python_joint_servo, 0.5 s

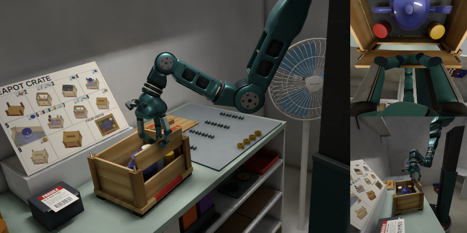R joints -54 18 106 21 -91 161, 289 370 185, -10 -2 -99, -15 -99 3, 5, tips 0 -8 149, 7 4 149, -14 8 152. Torso joints 838. Base. Camera -505 752 619, 81 -46 -37, -53 -84 -11
arm.servo_j([-0.939, 0.320, 1.847, 0.363, -1.589, 2.810])
arm.gripper.move(0.005)
arm.move_thumb(0.000, -0.008, 0.149)
arm.move_index(0.007, 0.004, 0.149)
arm.move_middle(-0.014, 0.008, 0.152)
torso.move(0.838)
base.move(0.000, 0.000, 0.000)

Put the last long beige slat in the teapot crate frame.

arm.servo_j([-0.956, 0.276, 1.740, 0.334, -1.452, 2.761])
arm.gripper.move(0.000)
arm.move_thumb(0.000, -0.002, 0.147)
arm.move_index(-0.001, -0.001, 0.144)
arm.move_middle(0.001, -0.001, 0.143)
